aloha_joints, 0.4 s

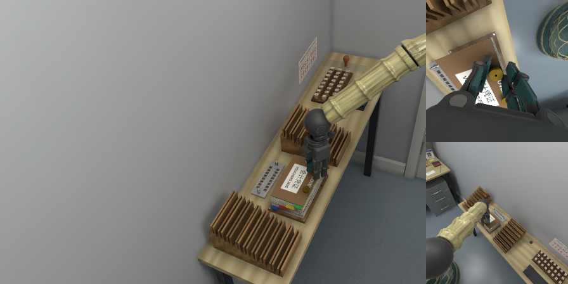R joints 142 25 28 104 -45 -56 -14, 736 -185 106, 1 1 -100, -80 60 0, 32. Torso joints 457. Base. Camera 367 791 1317, 46 -55 -70, -85 -49 -17
[2.470, 0.438, 0.496, 1.815, -0.777, -0.975, -0.251, 0.29, 0.457, 0.000, 0.000, 0.000]

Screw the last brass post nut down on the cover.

[2.375, 0.547, 0.659, 1.796, -0.926, -1.099, -0.995, 0.29, 0.457, 0.000, 0.000, 0.000]
